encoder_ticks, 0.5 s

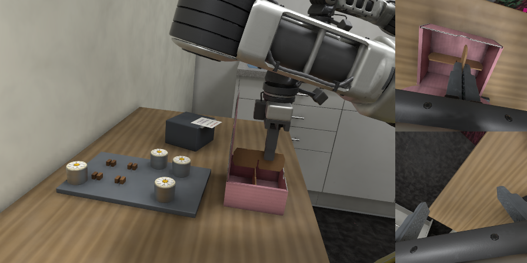R joints 115 34 -90 105 -67 98 -108, 389 -108 243, 0 0 -100, 0 100 0, 110. L joints 117 57 -115 141 -82 78 -61, 281 190 105, 0 0 -100, -64 77 0, 2. Torso joints 365. Base. Camera -68 733 374, 69 -64 -35, -66 -75 7
3351,2438,1019,3242,1288,3158,821,110,3379,2702,740,3650,1112,2937,1353,2,365,0,0,2048

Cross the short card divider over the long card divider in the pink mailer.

3351,2438,1019,3242,1288,3158,821,110,3326,2696,709,3649,1035,2905,1367,4,365,0,0,2048
